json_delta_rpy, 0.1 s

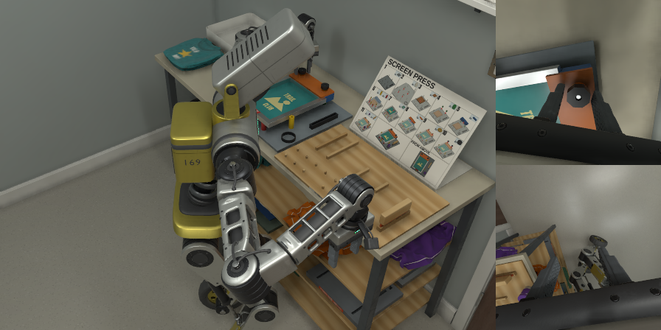R 298 -389 1056, 0 0 -100, -83 -56 0, 60. L 329 691 896, 0 0 -100, 99 17 0, 42. Base. Camera 52 -1179 2051, 2 75 -66, 100 -3 -1

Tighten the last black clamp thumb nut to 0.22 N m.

{"left": {"grip": 0.43}}
